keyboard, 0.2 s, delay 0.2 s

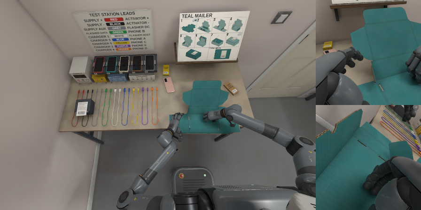R 358 1101 355, 0 100 2, -99 0 11, 40, tips 17 19 123, 26 75 125, 6 75 124, -15 76 121. L 133 1013 287, 58 81 9, -5 14 -99, 96, tips 17 36 107, 32 -130 106, 6 -131 107, -20 -129 105. Base. Camera 1940, -3 91 41, 100 3 0

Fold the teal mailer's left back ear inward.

R> z3 L> d14 f7 s2 i1 q7 l3 thumb 0 -4 2 index -1 5 4 middle 0 6 4 ring 0 2 1
